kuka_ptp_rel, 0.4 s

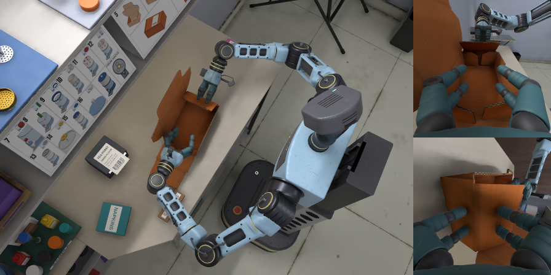R joints 44 42 -45 92 106 -71 -66, 491 -70 79, -4 83 -56, -8 55 83, 45, tips 19 -31 114, 19 30 114, -19 30 114, -19 -30 114. L joints 29 49 -38 92 134 -62 6, 480 106 94, 5 -98 -18, -100 -5 2, 51, tips 19 33 131, 19 -34 132, -19 -33 131, -19 33 131. Torso joints 679. Base. Camera 225 529 1491, 12 -31 -94, -88 -48 5

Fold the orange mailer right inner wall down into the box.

R: PTP_REL {A1 7.66, A2 -0.82, A3 -8.06, A4 5.93, A5 -15.69, A6 -1.86, A7 12.26}
R: GRIP(44.1)
L: PTP_REL {A1 0.07, A2 0.01, A3 0.00, A4 0.02, A5 -0.01, A6 0.00, A7 0.09}
L: GRIP(51.1)
